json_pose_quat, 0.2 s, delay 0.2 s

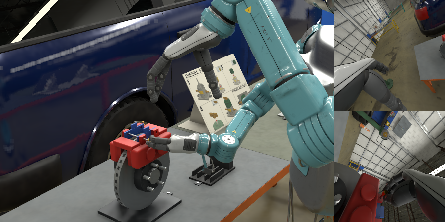R 543 -130 290, 87 -49 -2, 46 80 39, 0, tips 14 41 124, 25 61 126, 7 48 122. L 418 343 609, 0 0 -100, -100 0 0, 96, tips 15 12 123, 21 -106 124, 4 -106 125. Base. Camera 378 1236 923, 8 -93 -36, -100 -7 -4
{"right": {"position": [0.543, -0.130, 0.290], "rotation": [0.700, 0.316, 0.639, -0.039], "gripper": 0.000, "thumb": [0.014, 0.041, 0.124], "index": [0.025, 0.061, 0.126], "middle": [0.007, 0.048, 0.122]}, "left": {"position": [0.418, 0.343, 0.609], "rotation": [0.000, 0.707, -0.707, 0.002], "gripper": 0.096, "thumb": [0.015, 0.012, 0.123], "index": [0.021, -0.106, 0.124], "middle": [0.004, -0.106, 0.125]}, "base": [0.000, 0.000, 0.000]}

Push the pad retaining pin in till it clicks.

{"right": {"position": [0.566, -0.147, 0.290], "rotation": [0.701, 0.318, 0.637, -0.042], "thumb": [0.020, 0.064, 0.114], "index": [0.021, 0.041, 0.118], "middle": [0.005, 0.042, 0.118]}, "left": {"position": [0.420, 0.342, 0.608], "rotation": [0.001, 0.707, -0.707, 0.001]}}
